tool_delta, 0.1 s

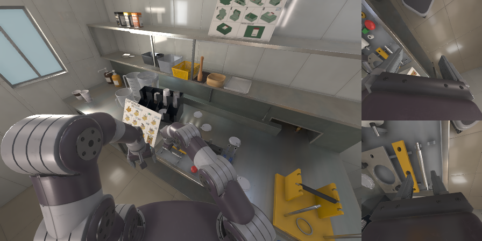R -62 770 501, 10 99 14, -54 17 -82, 46. L -185 585 298, 0 100 1, -96 0 -27, 94. Base. Camera 880, 0 69 72, 100 0 0

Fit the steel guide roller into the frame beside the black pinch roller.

R482506502499499496500 L500500500500500500500
